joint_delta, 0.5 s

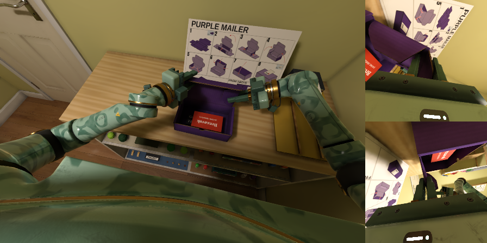R joints 42 30 -37 79 126 -89 -49, 502 -97 122, -6 87 -50, -100 -7 -1, 6. L joints 28 35 -51 125 7 -51 -22, 493 57 201, 83 -51 -24, 29 1 96, 30. Torso joints 353. Base. Camera 124 14 571, 47 10 -88, 21 -98 0

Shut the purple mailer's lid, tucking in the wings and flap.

R503499498496505496502494 L602411525595868099618532 B500500500
